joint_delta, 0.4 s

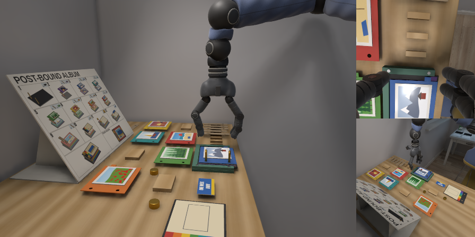R joints 126 58 -126 125 -77 13 -49, 603 -377 66, -2 0 -100, -93 -35 2, 85, tips 0 -54 177, 15 53 178, -15 53 178. Torso joints 594. Base. Camera 347 365 295, 46 -85 -23, -88 -48 -1

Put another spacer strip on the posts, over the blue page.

R516545470417474496376499t500500500i500500500m500500500 B500500500
